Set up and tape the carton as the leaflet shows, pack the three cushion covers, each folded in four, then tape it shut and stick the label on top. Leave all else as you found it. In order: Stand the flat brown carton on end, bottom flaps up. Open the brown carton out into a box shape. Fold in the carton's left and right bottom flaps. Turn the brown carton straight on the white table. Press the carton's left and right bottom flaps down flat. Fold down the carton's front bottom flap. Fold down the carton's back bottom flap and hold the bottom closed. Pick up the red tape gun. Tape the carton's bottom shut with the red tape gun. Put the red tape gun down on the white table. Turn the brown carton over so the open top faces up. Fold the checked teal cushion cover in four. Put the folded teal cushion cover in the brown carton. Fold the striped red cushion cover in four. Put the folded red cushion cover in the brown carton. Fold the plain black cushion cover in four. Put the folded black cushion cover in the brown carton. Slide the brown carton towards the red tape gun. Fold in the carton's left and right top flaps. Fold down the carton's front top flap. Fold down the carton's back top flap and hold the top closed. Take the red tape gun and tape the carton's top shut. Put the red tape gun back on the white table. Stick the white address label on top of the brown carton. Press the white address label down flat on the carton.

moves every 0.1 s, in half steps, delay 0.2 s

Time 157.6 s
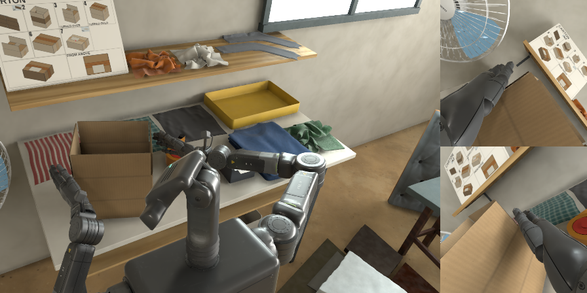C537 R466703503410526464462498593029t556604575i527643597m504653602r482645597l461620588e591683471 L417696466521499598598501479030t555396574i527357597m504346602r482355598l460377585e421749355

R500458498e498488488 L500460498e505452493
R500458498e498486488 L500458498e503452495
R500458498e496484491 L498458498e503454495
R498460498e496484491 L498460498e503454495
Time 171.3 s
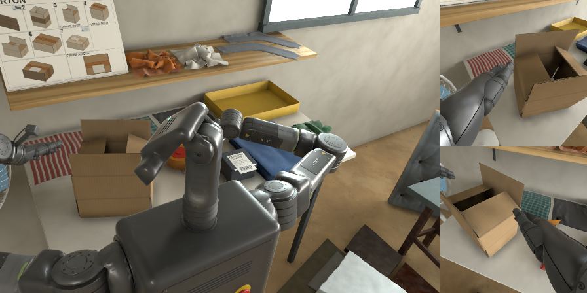C537 R489694487461586467445507584028t556604575i527644596m504649607r482645597l461621587e599662469 L398693462557582507525491404029t555396574i527356597m504349606r482355597l460377585e375666358

R500498502 L501500492
R502500510496500503500 L498500480500500502500
R501502518491500504500 L495502462503502506500
R503506528485500507500 L494504444503502508500
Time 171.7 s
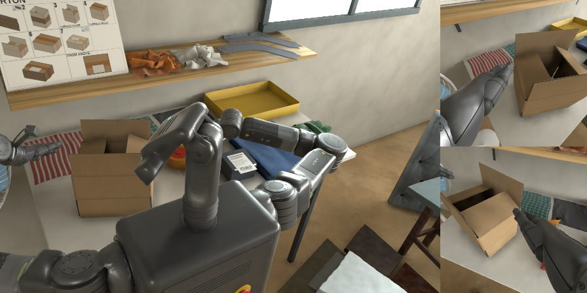C537 R489694488460585466445508583029t556604575i527644596m504650606r482645597l461621587e599662469 L398693461557582507525491404029t555396574i527356597m504349606r482355597l460377585e375666356

R501506536483500509500m500499500 L498506435503502508500
R497508541479502510500m500503496 L509510435504504509500
R493510542477502510500 L522514441506504511500
R491512542477502510500 L533520447506504511500
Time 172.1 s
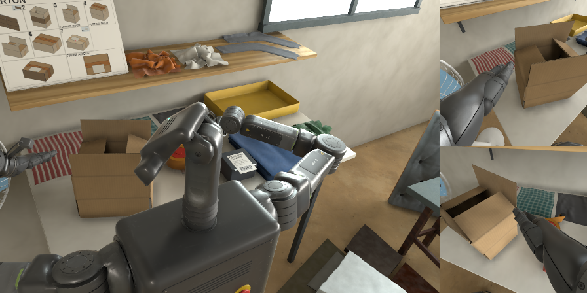C537 R489695494456579457445514582028t556604575i527644596m504648608r482645597l461622587e599663469 L397695450552585508524495403029t555396574i527356597m504349606r482355597l460377585e374666347

R489512543477502510500 L542524454504504509500
R487510543477502510500 L545530459504504509500
R487512541477502510500 L547532465504504511500
R485512539475502511500 L547532469504504511500
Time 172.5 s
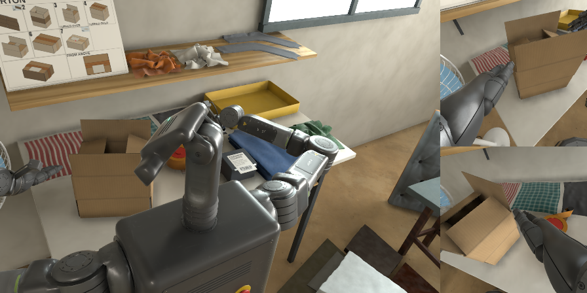C537 R486698503450567445444524580028t556604575i527644596m504650606r482645597l460622587e594666471 L404700440546588511522501402029t555396574i527356597m504349606r482355597l460377585e375665334

R484510537477500510500 L543530478506504511500
R485512531477500510500 L538530487506504509500
R480512526477502510500 L535528494504504509500
R473512521477502510500 L535524500504504511500
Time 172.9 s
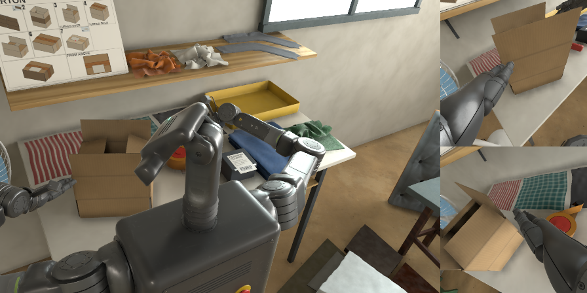C537 R482700512445550434442534574028t556604575i527644596m504650606r482645597l460622587e584672476 L414708434538592513518507402029t555396574i527356597m504349606r482355597l460377585e376666328

R468512512477502510500e459518511 L533524504506504511500e499510516
R460512505475502511500e457518510 L534524508506504511500
R453512500477502510500 L534522510504504511500
R446512494477502510500 L537522512504504511500
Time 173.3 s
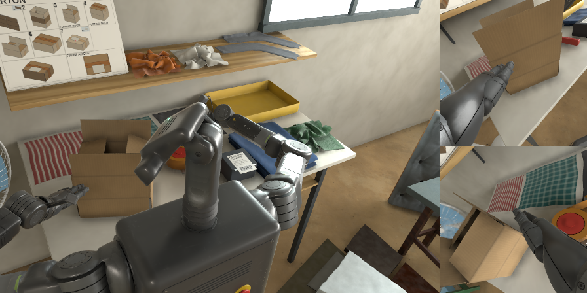C537 R477702515441536428440541569028t556604575i527644596m504650606r482645597l460622587e578676478 L420713435531594515515511402029t555396574i527356597m504349606r482355597l460377585e376668330

R450510491479502510500 L533518512506502509500
R459508489483502507500 L526514509505502507500
R474504492489502506500 L517508505503502506500
R489500494 L510502500
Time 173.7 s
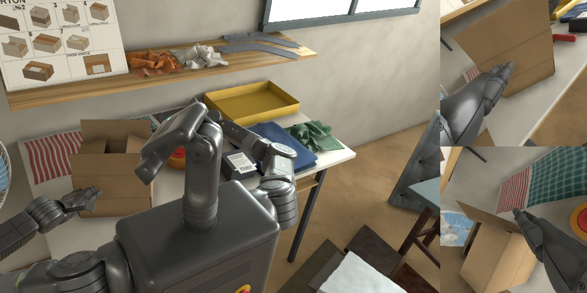C537 R466705514439519424438547562028t556604575i527644596m504650606r482645597l460622587e567681479 L426718438525595518512515402029t555396574i527356597m504349606r482355597l460377585e376673337

L504498499
hold
R502498500
R499498496 L500498502
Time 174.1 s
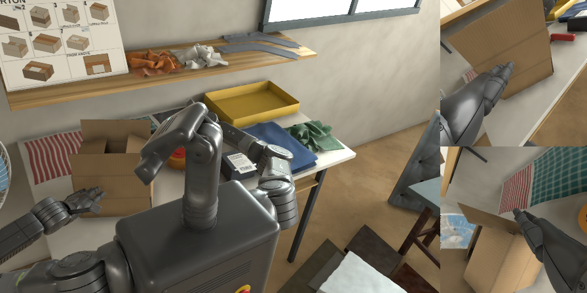C537 R463705513438516423437548561028t556604575i527644596m504650606r482645597l460622587e565683479 L428719438523595519511516402029t555396574i527356597m504349606r482355597l460377585e376675339

R496498489 L500498510
R496498478 L499498518
R499498470 L496498525
R504498465500502500500 L492498524500502500500
R514500465500506500500 L484498515500506500500
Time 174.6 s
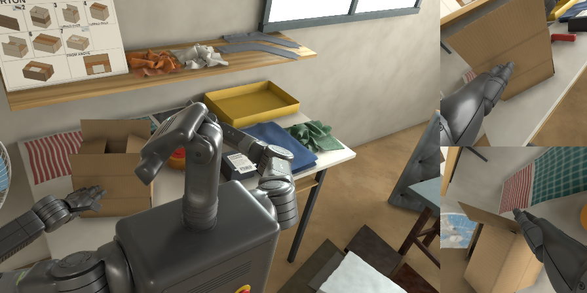C537 R462705510438516423437548561028t556604575i527644596m504650606r482645597l460622587e567683478 L428719441523595519511516402029t555396574i527356597m504349606r482355597l460377585e376676342

R520500466500510500500l500501499 L479498506500510500500
R524502465500514500500m500503495l500499500 L476498502500514500500
R522502464500516500500m500504495l500500499 L476498502500514502500m501497495
R520502464500514500500m500504494l500501498 L476498504500512500500m501496494
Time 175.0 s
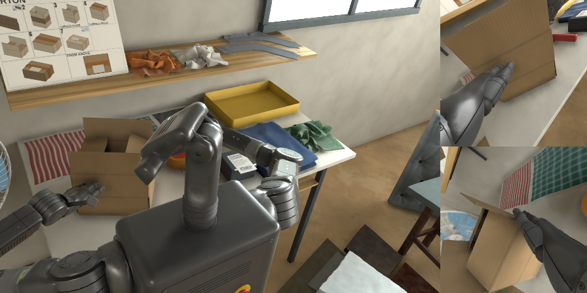C537 R464705504434516426440548564029t556604575i527644596m504650606r482645597l461622587e574683476 L425719444524596517507516402029t555396574i527356597m504349606r482355597l460377585e376675343

R518502462500512500500 L477498508500512500500m500497495
R515502461500512500500m500499500 L479498510500514500500m500497495
R513502461500514500500e538478487 L482498511500514500500m500497495
R513502459498514500500m500503496e535474490 L482498511500512500500m500497494
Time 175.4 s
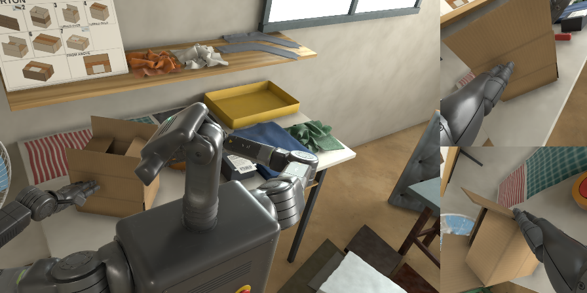C537 R468706497427516434447548570029t556604575i527644596m505652605r483645597l461622586e585681472 L419719446525596515497516401029t555396574i527356597m504349605r482355597l460377585e375673342

R511500459500514500500 L482498513500512500500e498492513
R511502459500514500500m499505493 L482498515500514500500m501498495e499494516
R510502464500514500500m499504494 L485498517500514500500m501500497e499496518
R508502468500512500500m499504494 L488498514500512500500m501499498
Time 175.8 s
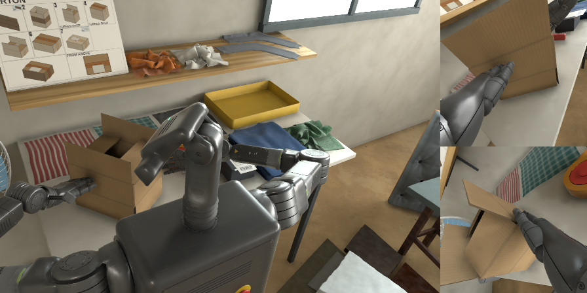C537 R471707489420516442455548575029t556604575i527644596m505651606r482645597l461622585e593676470 L415719448527596512488516402030t555396574i527356597m504347602r482355597l460377585e375671345

R507500470498510500500m500503494 L490498512500510500500
R504502469498510500500m500503494e514506489 L490498514500510500500
R504502467500510500500m500502495e515530481 L491498516500510500500m501500500
R504502467500512500500e516538477 L491498518502512502500m501500501
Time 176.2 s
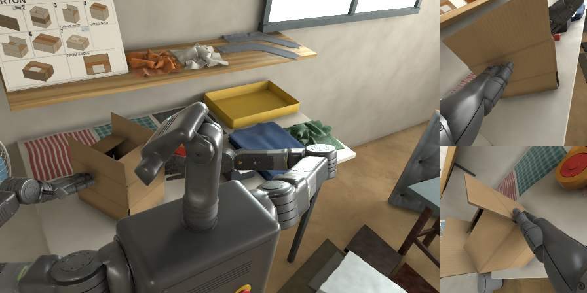C537 R473708482414516451463548580030t556604575i527644596m504653603r482645597l461622585e597671468 L412719452528596509478516404030t555396574i527356597m504346598r482355597l460377585e375672350

R503500471500512502500m500500499 L493498516502512500500
R502500477498510502500m500499501 L494498513500510500500m500500502
R501500486498506500500
Rm500499502r500499501
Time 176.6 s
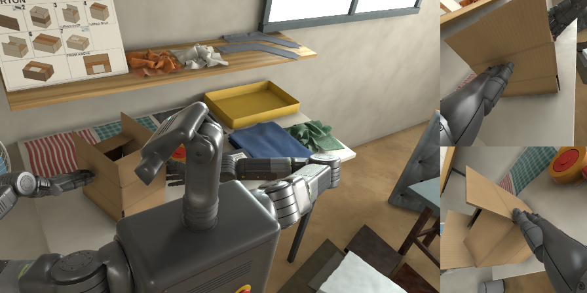C537 R473708476411516458469548582031t556604575i527644596m504654599r483645597l461622585e600677464 L411719455529596508471517406030t555396574i527356597m504346599r482355597l460377585e376673353

Lm501501502
Rr500499501 Lm501501502
Rr499499502
R505498503
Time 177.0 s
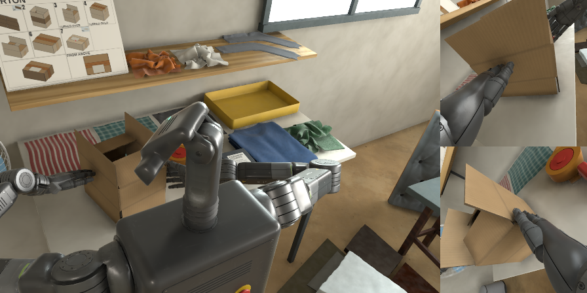C537 R473708475410516460472548583030t556604575i527644596m504654601r483645597l461622585e600679463 L410718456529596507469516406030t555396574i527356597m504346601r482355597l460377585e376673354

R510498508500500502500
R503496518503500504500r500499500
R492494526507500507500r501501499 Lm500500499
R483490530510500510500 L500498500
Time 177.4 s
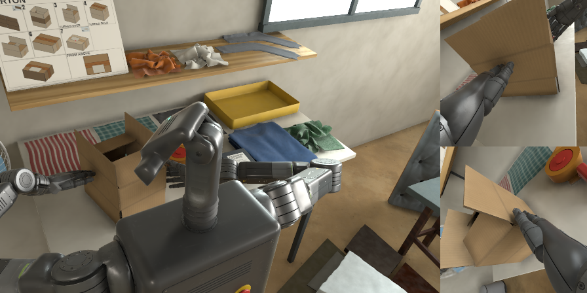C537 R474708476410515460471548583030t556604575i527644596m504653602r482644599l461622585e601678463 L410719456529596507469516406030t555396574i527356597m505347603r482355597l460377585e376673354

R479488530512500512500
R479486528512498512500r500501499
R478486526513498514500r500501498
R476486527515500514500
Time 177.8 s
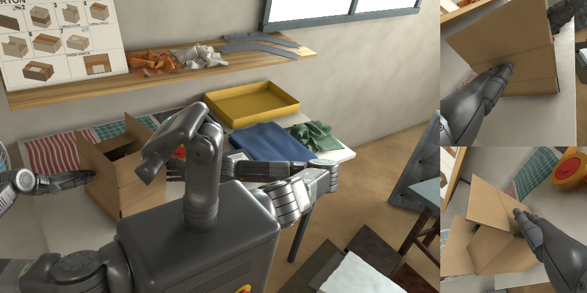C537 R471706483409512461468539586030t556604575i527644596m504653602r483645597l461622585e597681465 L410719456528596507469516406030t555396574i527356597m505347602r482355597l460377585e376673354

R476488525513500514500
R475488521513500514500r500501498
R472488515510500512500 L502498500
R476494500507500507500e479540494 L507498505
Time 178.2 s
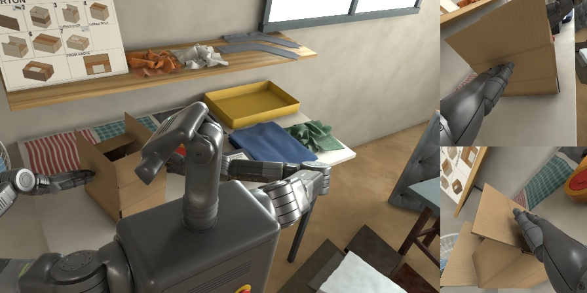C537 R465704489408506460463527589030t556604575i527644596m504653602r483644599l461622585e592686466 L410718456528596507469516406030t555396574i527356597m505347602r482355597l460377585e376673354

R482496491e486536490 L512498508
R492498489r499503497e492522491 L509498506m500501502
Rr499501498e497508496 L507498503
Rr499500499 Lm501500501
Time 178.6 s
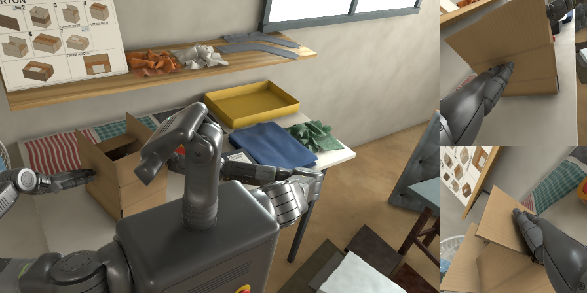C537 R461703489408505461463521590030t556604575i527644596m504653602r483644598l461622585e589693465 L411718458529596507469517406030t555396574i527356597m503347602r482355597l460377585e376673356

Lm502499499
Li500500499
R504498487m501498502 L508498490
R511498480r499498502e510504490 L513498481m502498498
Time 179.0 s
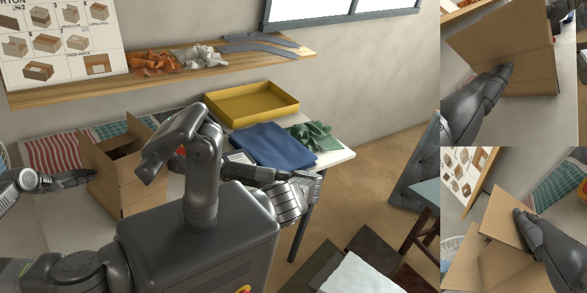C537 R461703489408505461463521590031t556604575i527644596m504655600r482646596l461622585e589693464 L411718458529595508469517406029t555396574i527357597m503348603r482355597l460377585e376673356

R513498473i500499500m501498503e514506485 L516498477
R513496471i500501498e514508485 L518498474i500500501m503498497
R513498473i500500499m500497503r500498502e513510483 L516498475m503499498
R511498474m500498502r500498503e513510483 L516498477m504499499
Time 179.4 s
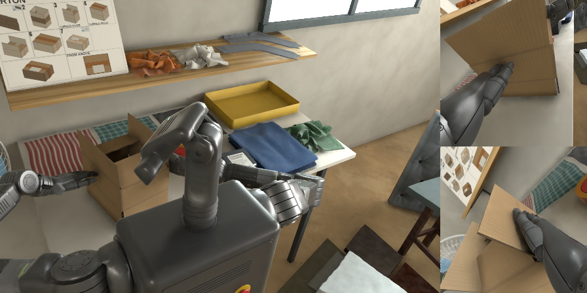C537 R463703486408505461463521590030t556604575i527644597m504654601r482645596l461622585e591695462 L413719455529596507469516406030t555396574i527357596m503347603r482355597l460377585e376673354

R511498472m500498502r500498503e513508483 L516498477m504498498
R511498472e513508483 L518498476i500499499
R508498478r500499501e510504490 L513498483i500500499m504498497
Re504498499 Lm504498496
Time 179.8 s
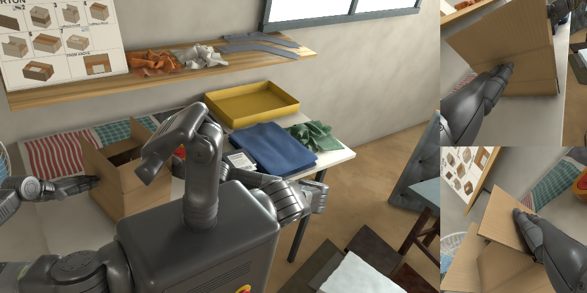C537 R465703482408505462463521591029t556604575i526643598m504654602r482645598l461622585e594698458 L416719450529596508470517406030t555396574i527357597m503347603r482355597l460377585e375672349

Ri500502497
Ri501502496 Lm504498497
Ri501502496r501499501 Lm504497497
R504494499i501502495 L497494494m504497497
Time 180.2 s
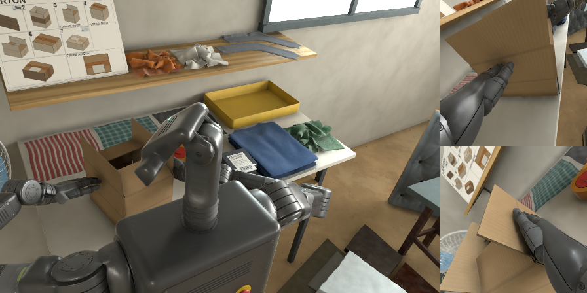C537 R467703479408505462463521591029t556604575i526643598m504653602r482645598l461622585e595699456 L417719448529596508470516406029t555396574i527357596m504348602r482355597l460377585e375672347

R511490504i500503494m500498503 L490490488
R525482514i500502497 L487478482500502502500m502499499
R537478524i500499502m500500499r500501499 L488466480500502502500m498501502
R544474529m500501498 L495452485501504506500m497502503
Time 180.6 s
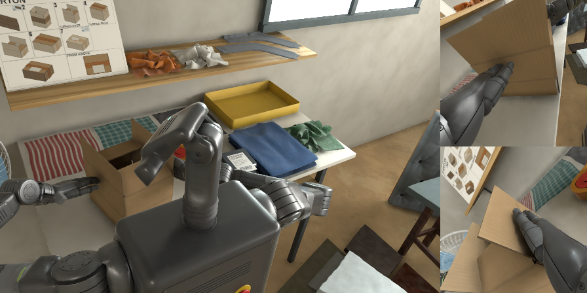C537 R468702480408504461463522590030t556604575i527645594m504652604r483644598l461622585e598694457 L416717447528596507469516406031t555396574i527357596m508345599r482355597l460377585e375671345

R544474529 L500446488502506512500
R542474529 L504444491503508516500
R539476525 L507442493501508518500e495466505
R535478524 L505440495502510520500e496468509
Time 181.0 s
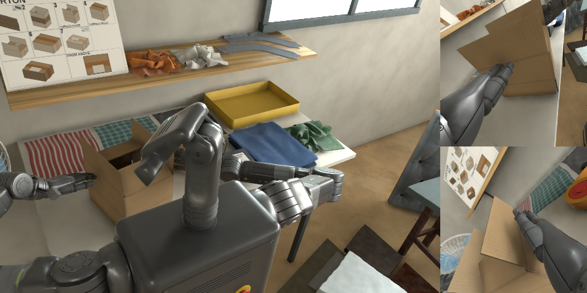C537 R476697485408504461462521590029t556604575i527644596m504653602r483645597l461622585e603682459 L415709444524597508466516407030t555396574i527357596m505346602r482355597l460377585e374668343

R532480521 L503442495504510520500e497474509
R525484516 L503452495503508518500
R518490509500500500500 L504464497502506514500
R509496504 L502480498501504508500
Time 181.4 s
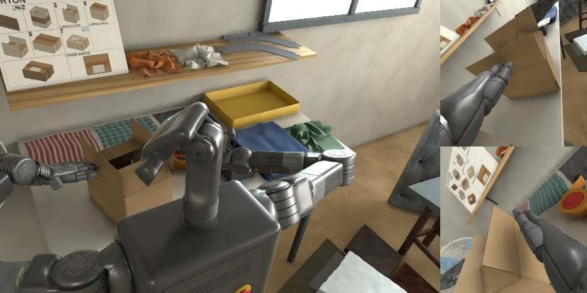C537 R484693491408504461462521590030t556604575i527643597m504653602r483645597l461622585e607667461 L415697443511599509458513410030t555396574i527357596m505347602r482355597l460377585e374661345

hold
L500498498
hold
L500498500
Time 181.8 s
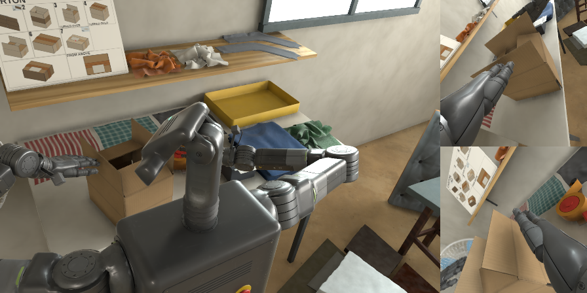C537 R486692493408504461462521590030t556604575i527643597m504653602r483645597l461622585e608664460 L415692442504599510454511412030t555396574i527357596m505347602r482355597l460377585e373659346

hold
hold
R498498498
hold
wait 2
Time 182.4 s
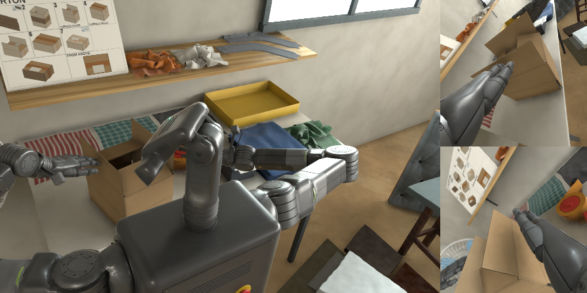C537 R486692492408504461462521590030t556604575i527643597m504653602r483645597l461622585e608664461 L415692443504599510454511412030t555396574i527357596m505347602r482355597l460377585e373659346

Rt501500500i499499501
Rt515486508i498493508m500496504r500499501
Rt522459526i497485515m500483514r501491509l501498503
Rt505430541i496470523m500473518r503484514l504494508
Rt465413541i496470519m500464516r504469520l508488513
Rt445426523m499474509r503478513l509487512
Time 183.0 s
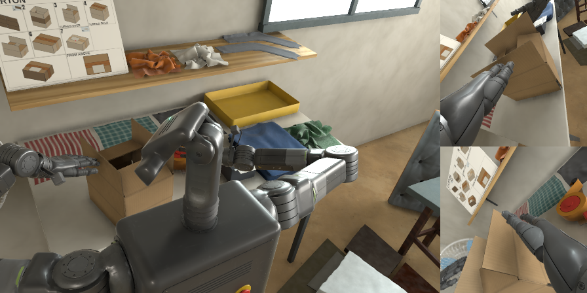C537 R486692492408504461462521590052t576564601i524627613m504636616r484636606l462620589e608664461 L415692443505599510454511412030t555396574i527357596m505347602r482355597l460377585e373659346

Rm500483504r502483507l506492507
Rt477479497m500493501r501491503l503495504
Rt493491498l502496503
Rt493496499
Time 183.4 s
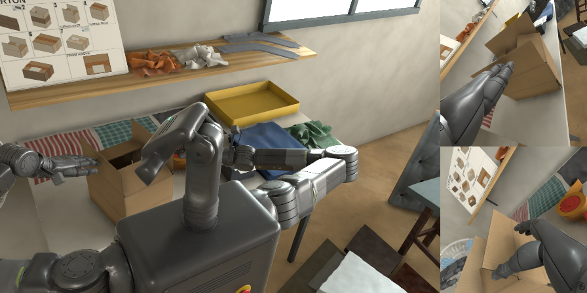C537 R486692492408504461462521590096t524493625i521606624m504608625r487611620l471608600e608664461 L415692443505599510454511412030t555396574i527357596m505347602r482355597l460377585e373659346

hold
hold
hold
R500496498498500502500
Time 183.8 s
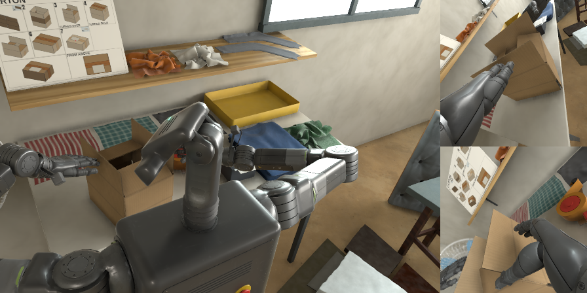C537 R486692492408504461462521590096t515488623i521606624m504606625r488607621l472604602e608664461 L415692443505599510454511412030t555396574i527357596m505347602r482355597l460377585e373659346

R498492498492500503500
R494490499487502506500
R489484498481502509500
R487482498474500513500
R486474499466500516500
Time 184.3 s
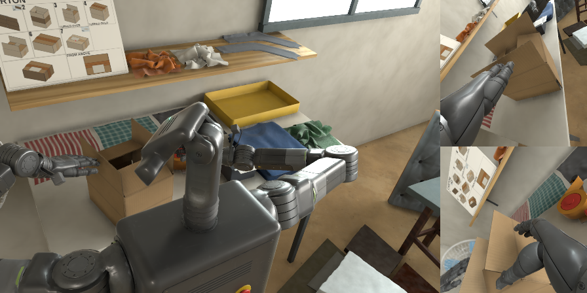C537 R485690493408499461462525589096t515488623i521606624m504606625r488607621l472604602e608665461 L415692443504599510454511412030t555396574i527357596m505347602r482355597l460377585e373659346

R484470501461502519500
R482468501455502520500
R480466504447500524500
R479462506442500527500
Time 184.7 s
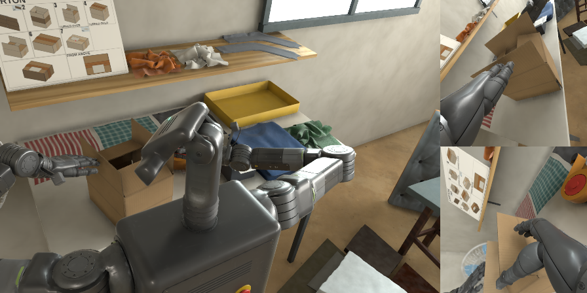C537 R482684493409476465458543580096t515488623i521606624m504606625r488607621l472604602e605666463 L415692443504599510454511412030t555396574i527357596m505347602r482355597l460377585e373659346

R479462510436498528500
R480462514428498529500e479498518
R479462516424498532500e477494520
R477464518421498533500e475500519
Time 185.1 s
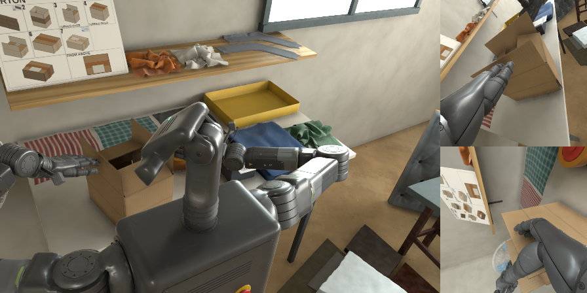C537 R478676495416450479449563559096t515488623i521606624m504606625r488607621l472604602e603668465 L415692443504599510454511412030t555396574i527357596m505347602r482355597l460377585e373659346

R478468522417496533500e471502519
R478474524411494536500l499500500e471502519
R476478525405494538500l498500500e471502519
R472484525401494538500e465496523 Lm501499499
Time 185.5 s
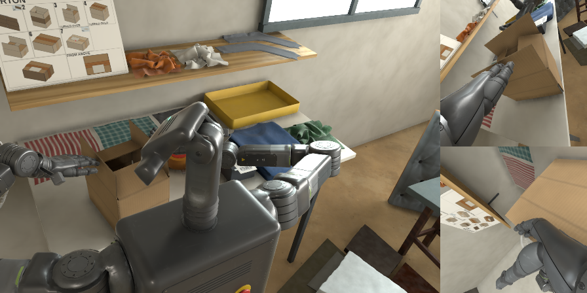C537 R474668502433428520429570511096t515488623i521606624m504606625r488607621l474605602e596667470 L415692443505599510455511412030t555396574i527357596m504347603r482355597l460377585e373659346

R472496525401494538500e465494523
R470504524399494539500e463496521
R469512520395494537500l500502499e463490521
R468518512395496535500e461490519
